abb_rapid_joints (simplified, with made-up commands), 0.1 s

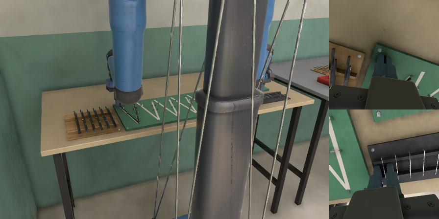R joints 49 2 104 0 -106 -49, 323 -491 16, 0 0 -100, 0 -100 0, 13. L joints -5 9 95 0 -104 15, 488 179 13, 0 0 -100, 17 -99 0, 3. Torso joints 697. Base. Camera -700 419 547, 84 -33 -43, -37 -93 0
T_ROB_R: MoveAbsJ [48.7,2.2,103.6,0.2,-105.7,-48.6], v10, fine, tool0;
T_ROB_R: g_MoveTo 12.7;
T_ROB_L: MoveAbsJ [-5.2,8.7,95.1,0.0,-103.6,15.1], v10, fine, tool0;
T_ROB_L: g_MoveTo 2.9;
Set_torso [697.1];
Set_base [0.0,0.0,0.0];

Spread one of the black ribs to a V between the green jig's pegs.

T_ROB_R: g_MoveTo 0.0;
T_ROB_L: MoveAbsJ [-5.2,8.7,95.2,0.0,-103.7,15.1], v10, fine, tool0;
T_ROB_L: g_MoveTo 17.9;
